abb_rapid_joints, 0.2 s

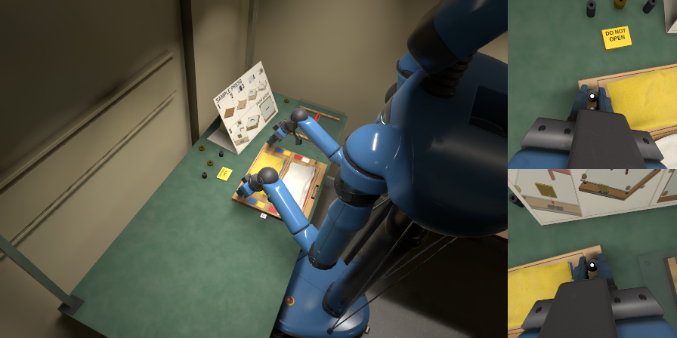R joints 7 -1 112 6 -84 -11, 524 -247 45, 47 5 -88, 9 -100 -1, 20. L joints -21 -8 119 -5 -81 10, 466 93 45, 50 -9 -86, -18 -98 0, 20. Torso joints 681. Base. Camera 89 755 1069, 30 -59 -75, -84 -54 9
T_ROB_R: MoveAbsJ [6.9,-0.7,111.9,5.9,-83.9,-10.9], vmax, fine, tool0;
T_ROB_R: g_MoveTo 20.4;
T_ROB_L: MoveAbsJ [-20.5,-8.4,118.9,-5.3,-80.6,9.9], vmax, fine, tool0;
T_ROB_L: g_MoveTo 20.0;
Set_torso [681.4];
Set_base [0.0,0.0,0.0];

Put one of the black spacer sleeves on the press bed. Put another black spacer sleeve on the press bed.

T_ROB_R: MoveAbsJ [6.9,-0.8,111.0,5.9,-82.8,-11.0], vmax, fine, tool0;
T_ROB_R: g_MoveTo 0.5;
T_ROB_L: MoveAbsJ [-20.4,-8.5,118.0,-5.2,-79.8,9.9], vmax, fine, tool0;
T_ROB_L: g_MoveTo 0.4;
Set_base [-0.2,0.0,0.0];
